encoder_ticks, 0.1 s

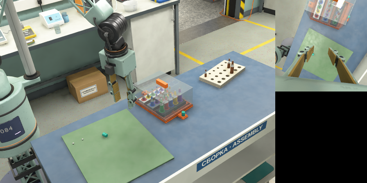R joints -38 31 109 7 42 -75, 561 453 189, -7 5 -100, 95 31 -5, 70. Torso joints 146. Base. Camera 1497 -10 930, -72 41 -56, 55 83 -9
1613,2398,3293,2127,2521,1196,70,146,0,0,2048

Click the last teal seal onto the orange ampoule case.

1625,2364,3365,2081,2478,1319,70,146,0,0,2048
